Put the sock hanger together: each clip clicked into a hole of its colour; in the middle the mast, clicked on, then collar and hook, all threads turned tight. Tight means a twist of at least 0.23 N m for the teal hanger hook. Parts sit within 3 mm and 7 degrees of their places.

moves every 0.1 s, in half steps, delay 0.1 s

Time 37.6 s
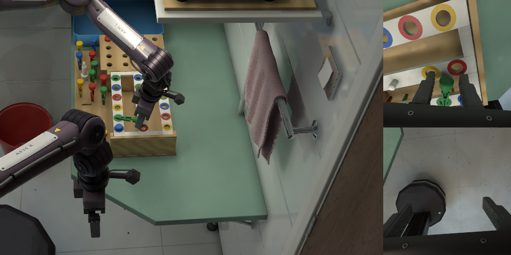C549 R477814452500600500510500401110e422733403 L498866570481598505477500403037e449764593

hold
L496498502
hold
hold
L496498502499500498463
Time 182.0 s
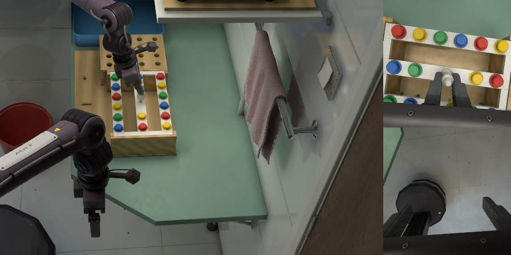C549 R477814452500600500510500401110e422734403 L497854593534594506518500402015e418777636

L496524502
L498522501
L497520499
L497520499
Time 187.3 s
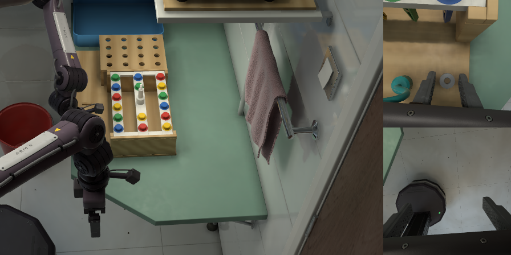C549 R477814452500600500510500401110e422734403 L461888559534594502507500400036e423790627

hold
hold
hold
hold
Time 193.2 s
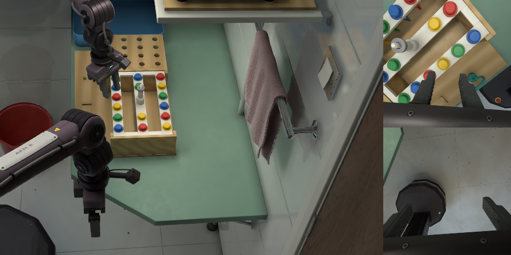C549 R477814452500600500510500401110e422734403 L474850583516599494431507428037e414765640

L447522481510558511500
L446524479510558511500e524500484
L449532482510556511500e528502480
L458536487507552510500
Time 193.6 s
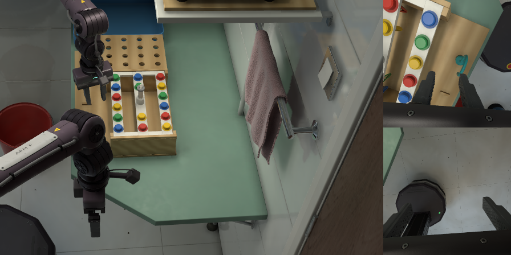C549 R477814452500600500510500401110e422734403 L462856578505600497406504465037e417766638

L472542491505532506500
L487540495
L494524501
hold
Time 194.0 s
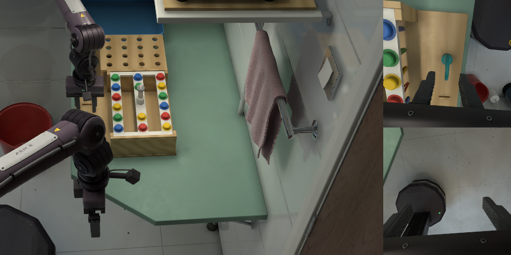C549 R477814452500600500510500401110e422734403 L456865576500600501401500490037e421769635

L498498501
hold
L500502500
L500518500
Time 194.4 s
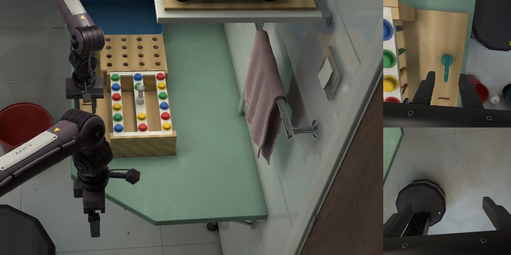C549 R477814452500600500510500401110e422734403 L456865576500600500401500489037e421770635

L497538499498500501500
L497560499
L498574501
L500562500
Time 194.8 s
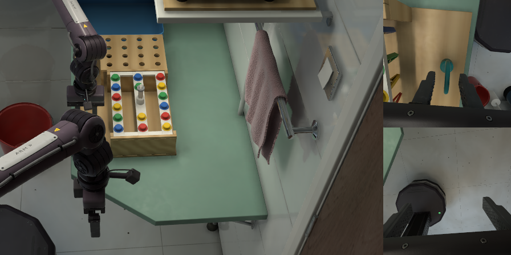C549 R477814452500600500510500401110e422734403 L456876576499600500401499489037e422774634

L500540500e510512489
L498518501
hold
hold
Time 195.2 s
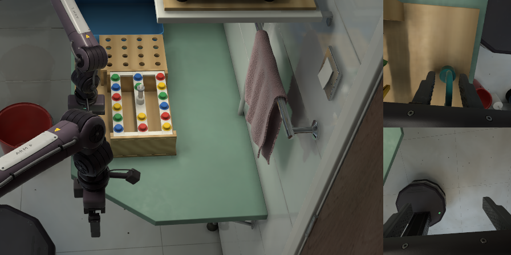C549 R477814452500600500510500401110e422734403 L456884576500600500401499489037e423777632

L498500501
hold
L497498499500500500463
L497498499
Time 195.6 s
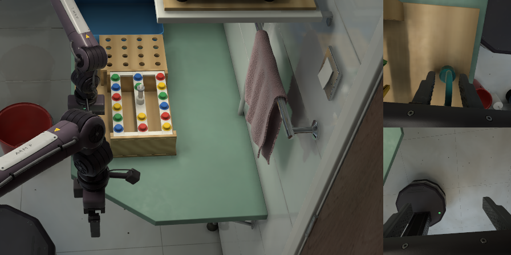C549 R477814452500600500510500401110e422734403 L456884576500600500401500489037e423777632

hold
hold
hold
hold
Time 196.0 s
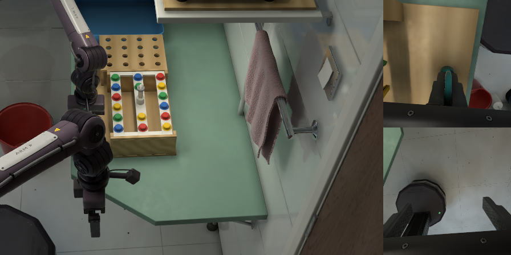C549 R477814452500600500510500401110e422734403 L456884576500600500401500489007e423777632

hold
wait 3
L498478501
L498454501
L498424501
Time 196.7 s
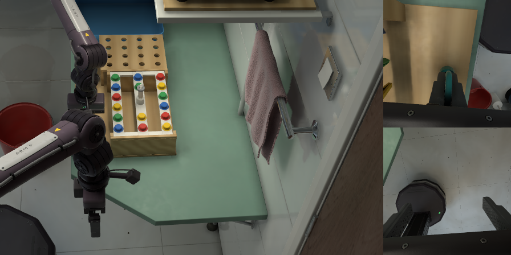C549 R477814452500600500510500401110e422734403 L456881576500600500401500489006e423777632

L498400501500498500500
L498394501500484500500e494448511
L501400502501464502500e504428505
Re504496505 L508412503501440502500e507418497
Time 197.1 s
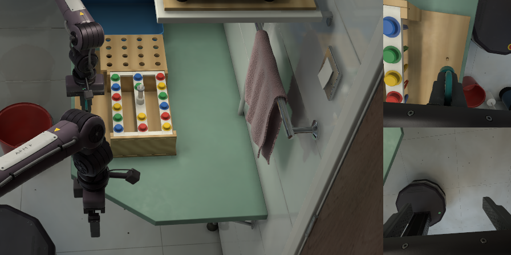C549 R477814452500600500510500401110e422734403 L456860576500600499402500480006e421768636

L516426506501422502500e506422493
L528438513501416502500e504430489
L540448519500416500500e502450490
L552462522500414500500e508464485
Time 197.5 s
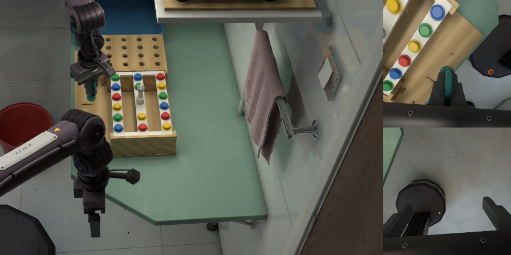C549 R477814452500600500510500401110e422733403 L461844578500600500429500429006e421751635

L560476525500414500500e517480481
L564488527500416500500e519498484
L564496527500416500500e523508483
L564500527500414500500e527512478
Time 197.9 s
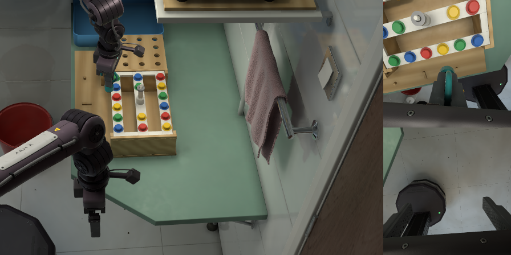C549 R477814452500600500510500401110e422733403 L475840584499600500488500401006e423746632

L564500527500414500500e527514478
L564500527501416497500e528514476
L561502526502418499500e531518472
L552500522502432499500
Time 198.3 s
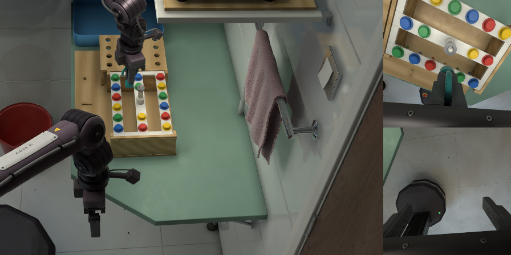C549 R477814452500600500510500401110e422733403 L490840590499600500551500414006e429749627

L541500516501450497500e521538483
L519500509499472498500e511544495
L501500506500490500500
hold
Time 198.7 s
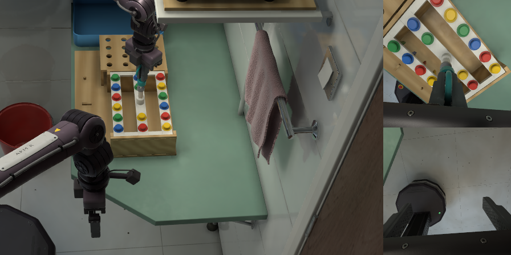C549 R477814452500600500510500401110e422734403 L498840593500600499576500435006e433756624

hold
L496506500
L496512502
L496514502
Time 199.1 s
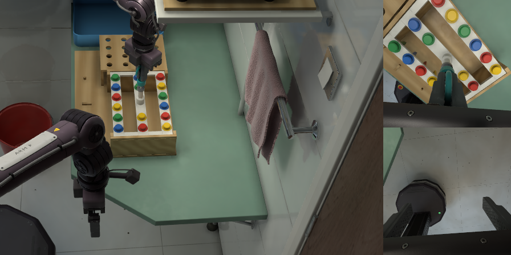C549 R477814452500600500510500401110e422734403 L497841593500600500576500435006e433756625

L496510502
L496508502
L496508500500506500500
L497504499500532500500e504482494
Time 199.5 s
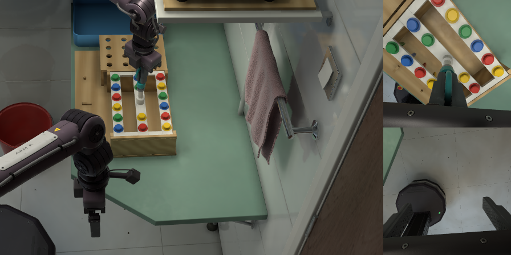C549 R477814452500600500510500401110e422734403 L497844593500600500576500435006e433757625

L497500499500562500500e508462485
L498500501500584500500e507464486
L498500501500598500500
L498500501500604500500
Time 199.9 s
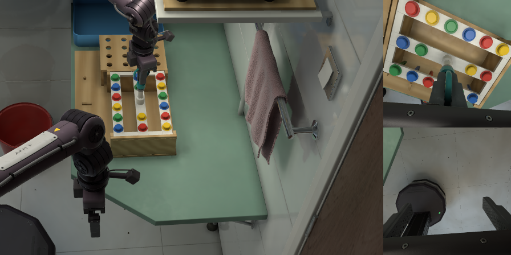C549 R477814452500600500510500401110e422733403 L497844593500600500533500406006e433751623

L498500501500606500500
L497500499500606500500
L497500499500606500500
L497500499500606500500e508478483
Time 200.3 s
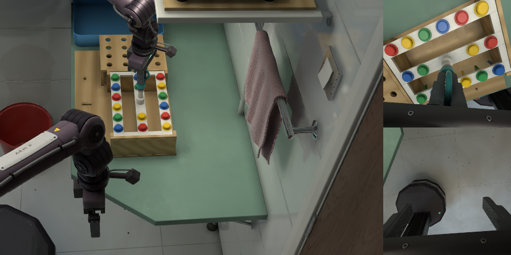C549 R477814452500600500510500401110e422733403 L497844593500600500454500411006e433748622

L498500501500604500500e508486485
L498500501500604500500
L497500499500606500500e504498494
L497500499500606500500e504508498
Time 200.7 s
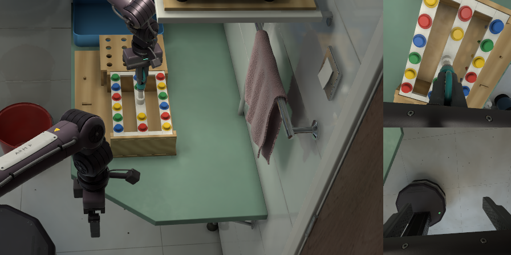C549 R477814452500600500510500401110e422733403 L497844593500600500404500472006e434745620

L496500500500606500500
L496500502500606500500e503502496
L496500502500606500500
L496500502500604500500e502506499
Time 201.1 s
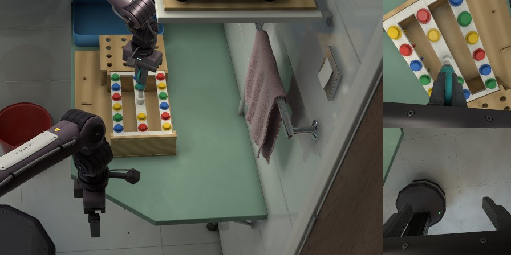C549 R477814452500600500510500401110e422733403 L497844593500600500414500551006e434745621

L496500500500606500500
L496500502500606500500e505504496
L496500502499606498500e503510501
L496500502500604500500
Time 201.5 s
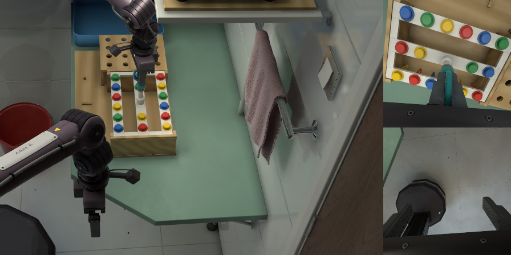C549 R477814452500600500510500401110e422733403 L497844593500600500478500597006e434745621

L498500501500606500500e503502496
L498500501500606500500
L498500501500604500500e502506499
L498500501500606500500
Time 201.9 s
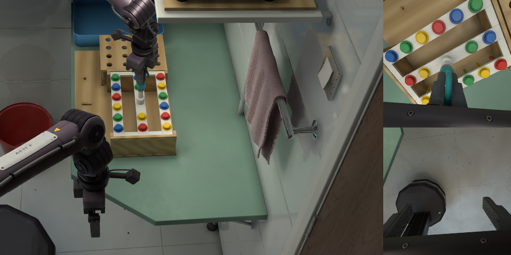C549 R477814452500600500510500401110e422734403 L497844593500600500555500583006e434744620

L498500501498606501500e505504496
L498500501500606500500
L496500502500606500500e502506499
L498500501498606501500
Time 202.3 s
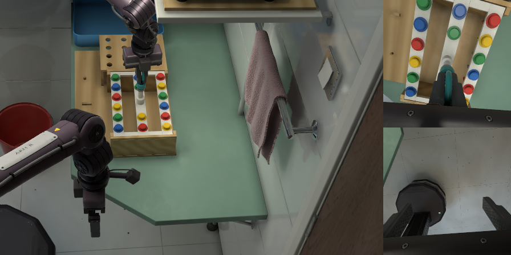C549 R477814452500600500510500401110e422733403 L497844593500600501599500517006e434744620

L498500501498600501500
L498500501500582500500
L497500499500562500500e505484487
L497500499500548500500e507464472
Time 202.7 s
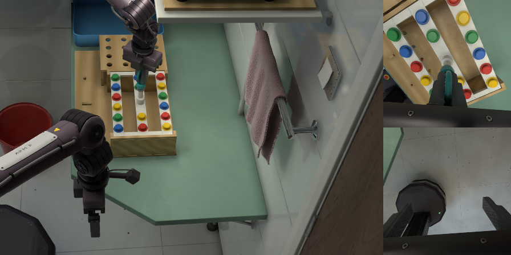C549 R477814452500600500510500401110e422734403 L497844593500600500587500450006e434743619

L498500501498526501500e509468472
hold
hold
L496500502
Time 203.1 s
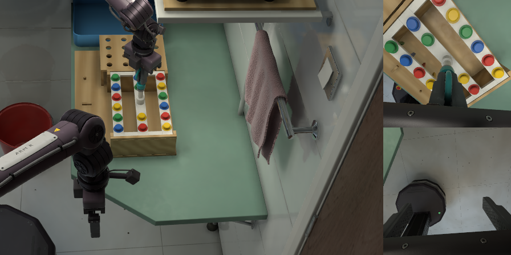C549 R477814452500600500510500401110e422733403 L497844593500600500577500436006e435737616

L496500502500500500540
L496500500500500500540
L496500500500492500540
L496500500498462501540
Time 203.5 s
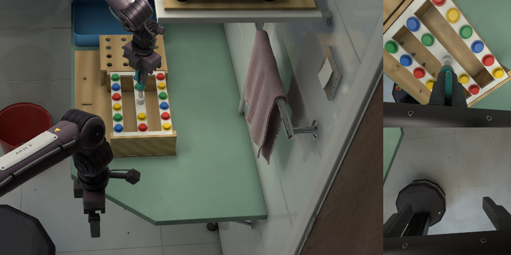C549 R477814452500600500510500401110e422733403 L497844593500600500578500437006e434737616

L496500497498430501540e501530513
L498498501500408500540
L498498501500394500536e500546520
L498498501500388500500
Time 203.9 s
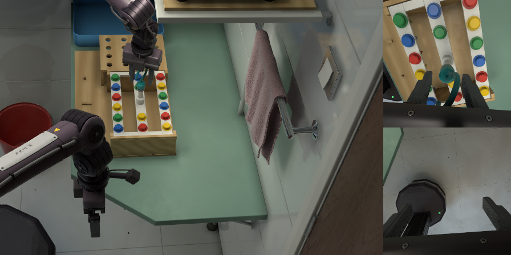C549 R477814452500600500510500401110e422734403 L497844593500600500599500489046e434741619

L497500504500386500500
L498498501500386500500
L497498499500388500500
L497498499500388500500e503516501
